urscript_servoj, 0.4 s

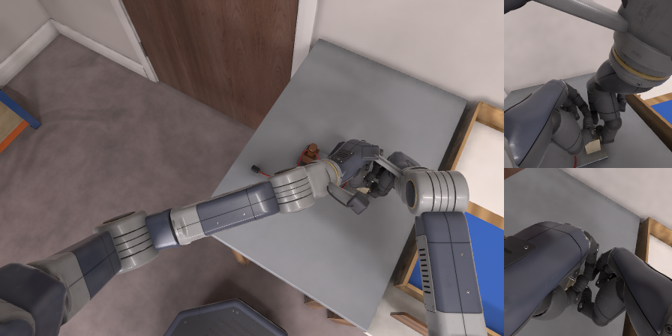R joints 19 51 -58 66 36 -68 37, 610 -66 803, -18 21 -96, 98 3 -17, 5, tips 17 32 106, 18 62 108, 6 44 74, -10 40 66, -21 39 60. L joints 12 33 -55 75 3 -35 62, 617 -55 830, 29 -53 -80, -95 -7 -31, 0, tips 17 -40 106, 19 -51 108, 6 -43 69, -10 -41 61, -21 -40 55. Torso joints 547. Base. Camera 265 -7 1493, 31 25 -92, 55 -84 -4
servoj([0.3244, 0.8880, -1.0110, 1.1485, 0.6274, -1.1836, 0.6445]) # right
rq_move(241) # right
set_thumb([0.017, 0.032, 0.106]) # right
set_index([0.018, 0.062, 0.108]) # right
set_middle([0.006, 0.044, 0.074]) # right
set_ring([-0.010, 0.040, 0.066]) # right
set_little([-0.021, 0.039, 0.060]) # right
servoj([0.2139, 0.5732, -0.9575, 1.3149, 0.0440, -0.6124, 1.0875]) # left
rq_move(255) # left
set_thumb([0.017, -0.040, 0.106]) # left
set_index([0.019, -0.051, 0.108]) # left
set_middle([0.006, -0.043, 0.069]) # left
set_ring([-0.010, -0.041, 0.061]) # left
set_little([-0.021, -0.040, 0.055]) # left
set_torso([0.547])
set_base([0.000, 0.000, 0.0000])

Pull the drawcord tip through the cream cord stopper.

rq_move(255) # right
set_thumb([0.017, 0.036, 0.106]) # right
set_index([0.019, 0.053, 0.108]) # right
set_thumb([0.017, -0.041, 0.105]) # left
set_index([0.020, -0.049, 0.107]) # left
set_ring([-0.010, -0.041, 0.062]) # left
set_little([-0.021, -0.040, 0.056]) # left
set_base([0.000, 0.000, 0.0001])
